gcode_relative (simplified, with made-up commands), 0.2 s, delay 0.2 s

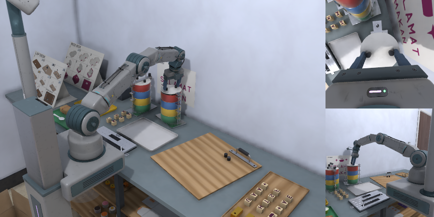R 773 142 231, 6 23 -97, 97 -25 0, 82. Base. Camera -634 -1107 1091, 64 60 -47, 69 -73 1

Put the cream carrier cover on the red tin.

G91 G1 X0.3 Y0.1 Z-1.4 A0.0 B0.0 C0.0 S72.5
